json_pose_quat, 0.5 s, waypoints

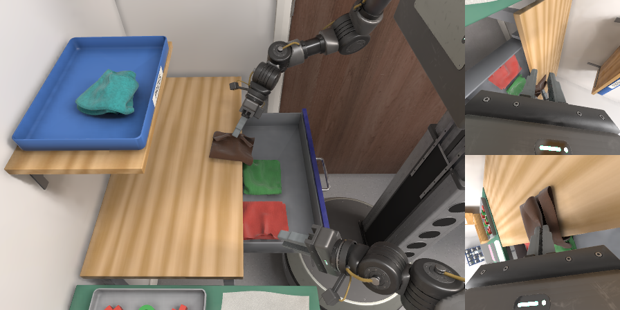R 498 -172 791, 47 56 -68, -9 -74 -67, 3. L 376 235 877, 77 -44 -47, 40 -24 88, 22. Base. Camera 477 516 1557, 3 -61 -79, -100 -2 -2
{"right": {"position": [0.498, -0.172, 0.791], "rotation": [0.336, -0.909, 0.128, -0.211], "gripper": 0.003}, "left": {"position": [0.376, 0.235, 0.877], "rotation": [0.446, 0.742, 0.428, 0.259], "gripper": 0.022}, "base": [0.000, 0.000, 0.000]}

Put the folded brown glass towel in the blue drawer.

{"right": {"position": [0.498, -0.165, 0.798], "rotation": [0.338, -0.908, 0.128, -0.211], "gripper": 0.036}}
